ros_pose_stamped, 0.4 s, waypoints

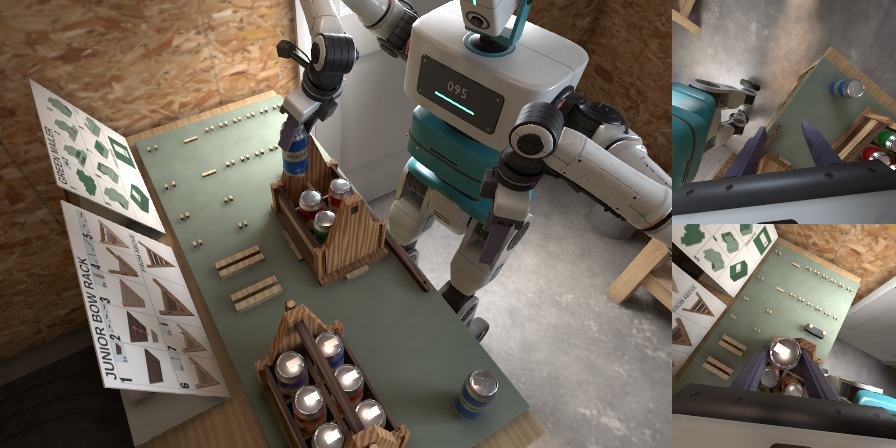R 414 -202 294, 6 -41 -91, -99 -13 0, 56. L 329 240 277, 0 0 -100, 86 51 0, 64. Base. Camera 883 425 967, -43 -46 -78, -73 68 0
right_pose: {position: {x: 0.4143, y: -0.2024, z: 0.2943}, orientation: {x: 0.735, y: -0.644, z: 0.160, w: 0.139}}
right_gripper: {position: 0.0561}
left_pose: {position: {x: 0.3294, y: 0.2405, z: 0.2766}, orientation: {x: -0.494, y: -0.870, z: -0.001, w: 0.001}}
left_gripper: {position: 0.0642}
base: {forward: 0.0000, left: 0.0000, turn_left: 0.000}

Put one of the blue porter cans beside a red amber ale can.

right_pose: {position: {x: 0.4141, y: -0.2021, z: 0.2009}, orientation: {x: 0.732, y: -0.648, z: 0.157, w: 0.140}}
right_gripper: {position: 0.0505}
left_pose: {position: {x: 0.3291, y: 0.2408, z: 0.2763}, orientation: {x: -0.494, y: -0.870, z: -0.001, w: 0.001}}
left_gripper: {position: 0.0638}
